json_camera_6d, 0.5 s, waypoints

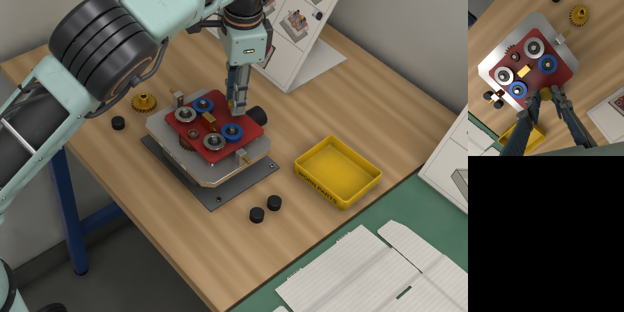R 3 -106 1184, -6 65 76, -25 -74 62, 26. Base. Camera 939, 6 -65 -75
{"arm": {"position": [0.003, -0.106, 1.184], "rotation": [-0.965, 0.157, -0.208, -0.255, -0.744, 0.618], "gripper": 0.026}, "base": [0.000, 0.000, 0.000]}

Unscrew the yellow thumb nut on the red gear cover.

{"arm": {"position": [0.003, -0.106, 1.185], "rotation": [-0.966, 0.154, -0.206, -0.251, -0.745, 0.618], "gripper": 0.036}, "base": [0.000, 0.000, 0.000]}
